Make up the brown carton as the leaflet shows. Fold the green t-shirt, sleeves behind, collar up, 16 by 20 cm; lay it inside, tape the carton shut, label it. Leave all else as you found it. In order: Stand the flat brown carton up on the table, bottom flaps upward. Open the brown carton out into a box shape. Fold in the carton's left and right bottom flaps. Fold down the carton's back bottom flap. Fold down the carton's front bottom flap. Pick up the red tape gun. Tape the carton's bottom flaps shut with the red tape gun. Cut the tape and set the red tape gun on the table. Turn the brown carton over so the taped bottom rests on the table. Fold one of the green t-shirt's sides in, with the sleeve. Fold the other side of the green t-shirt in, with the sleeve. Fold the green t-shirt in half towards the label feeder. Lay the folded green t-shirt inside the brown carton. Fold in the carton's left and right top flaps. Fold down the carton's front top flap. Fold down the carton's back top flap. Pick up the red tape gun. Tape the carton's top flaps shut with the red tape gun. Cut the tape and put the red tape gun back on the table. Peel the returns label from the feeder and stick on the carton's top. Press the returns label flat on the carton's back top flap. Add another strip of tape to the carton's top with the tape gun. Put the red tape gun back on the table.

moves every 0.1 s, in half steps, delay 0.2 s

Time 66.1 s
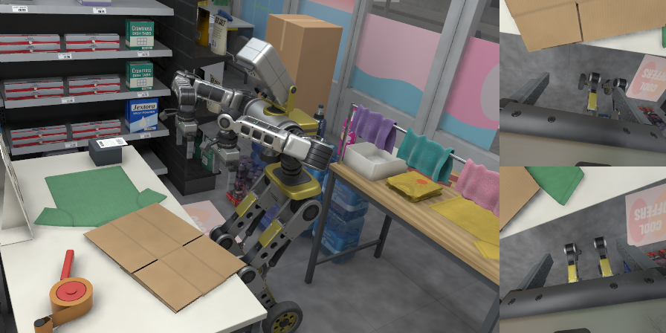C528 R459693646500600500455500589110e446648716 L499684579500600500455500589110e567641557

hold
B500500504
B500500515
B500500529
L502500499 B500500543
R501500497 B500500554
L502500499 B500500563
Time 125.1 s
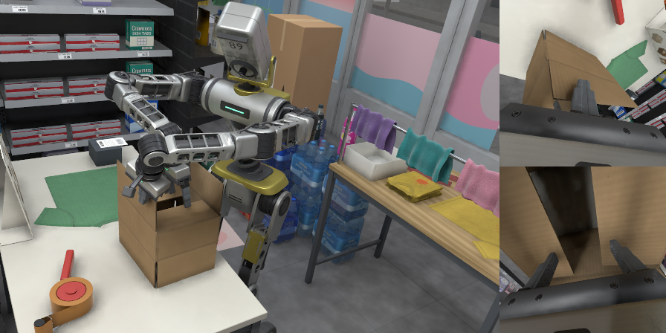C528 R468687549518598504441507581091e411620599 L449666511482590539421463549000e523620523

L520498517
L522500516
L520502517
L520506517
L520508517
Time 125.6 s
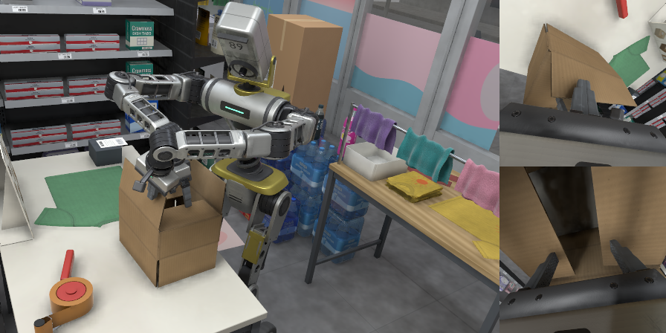C528 R469687549519598505441507581091e410621600 L454665515482590539421463549000e532617519

L522508516
L521512514500500500500
hold
L504506503
hold
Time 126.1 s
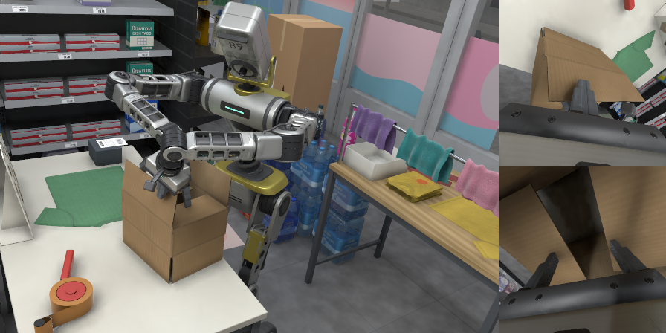C528 R468687549518598505442507581091e410621600 L459667519482590539421463549000e538617517

hold
L498502479
L497502459502498499510
L501500463508490498507
L507498478515480494500
L511496486517476494504
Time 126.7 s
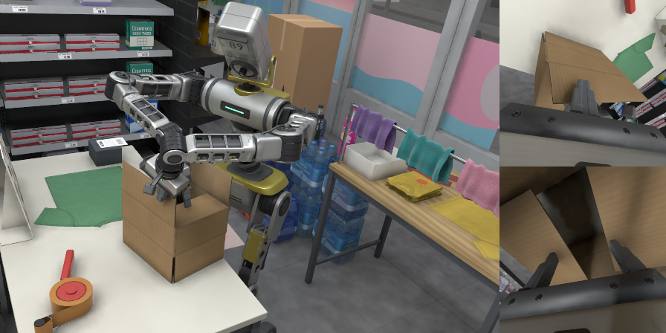C528 R468687549518598504441507581090e410621600 L459667513482590540420463547008e536619517

L511496487518476495506
L511496487518476495500
L510496488518476495503
L510496488520476494500
L511496487520476494504
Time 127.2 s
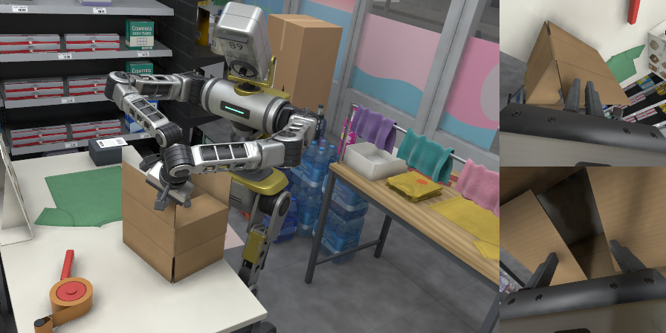C528 R468687549518598504441508581090e410621600 L462666509476583550411461522013e539622516

L511496486517476494500
L509496486517476494503
L509496486518476495500
L510496488518476495504
L511498495520476494500e522502495
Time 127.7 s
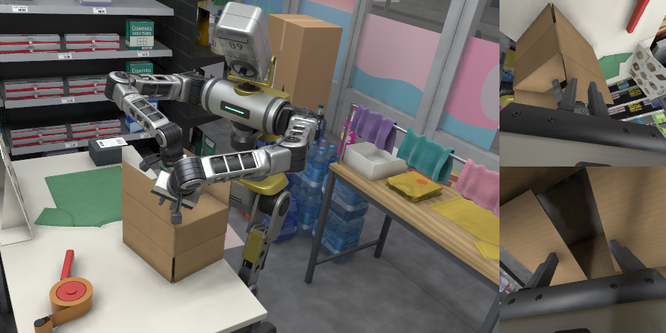C528 R468687549518598504441508581090e410621600 L465665506468575557407465494020e542624515

L511498503520476494504
L512496505517476494500
L510496506517476494504
L509494504518476495500
L511496503518476495504
